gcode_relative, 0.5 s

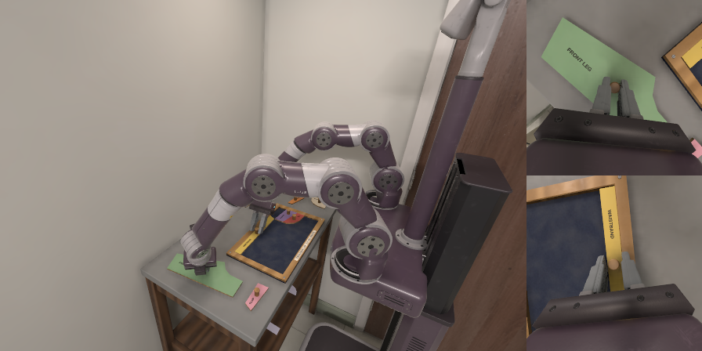R 464 43 31, -4 51 -86, 100 6 -1, 27. L 511 307 25, 31 -36 -88, -76 -65 0, 17. Base. Camera 24 760 691, 45 -78 -44, -86 -51 3

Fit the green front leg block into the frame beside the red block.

T1 G91 G1 X-0.5 Y-9.3 Z41.5 A0.1 B-0.1 C-4.7 S40.0
T2 G91 G1 X-0.3 Y-0.7 Z3.4 A0.0 B0.0 C0.0 S0.2
